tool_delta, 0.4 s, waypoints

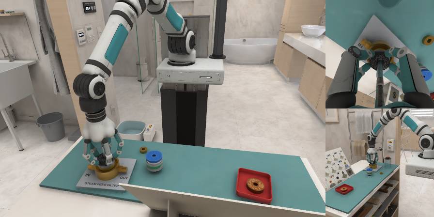R -216 459 556, 0 100 0, 93 0 -37, 49, tips 0 -33 146, 32 -11 147, 19 27 147, -19 26 146, -31 -11 147. Base. Camera 553, -2 46 89, 100 4 0

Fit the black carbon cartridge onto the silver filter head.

R500500486500500500515t500491500i508498500m506507500r495507500l492497500 B500500500
